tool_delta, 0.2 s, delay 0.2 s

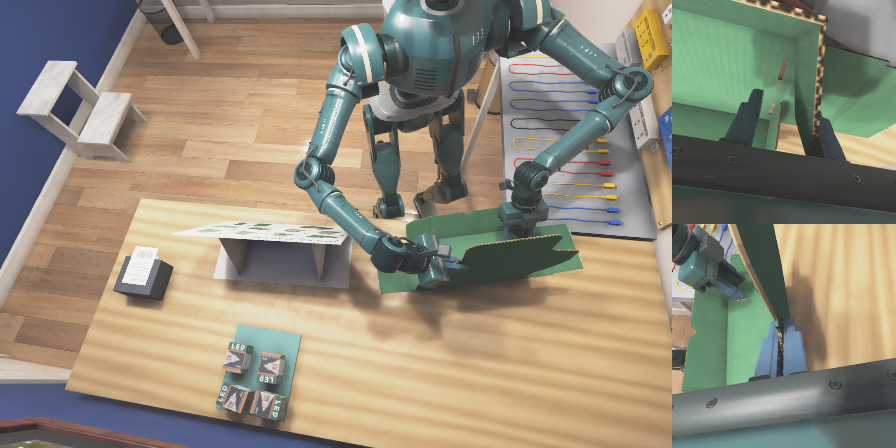R 202 838 252, 82 57 3, 10 -9 -99, 2. L 403 993 371, 5 89 -45, 99 0 11, 42. Base. Camera 1035, -10 91 40, 99 11 0

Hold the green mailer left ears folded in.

R500500500500499500498 L464500536500496500500 B500500500
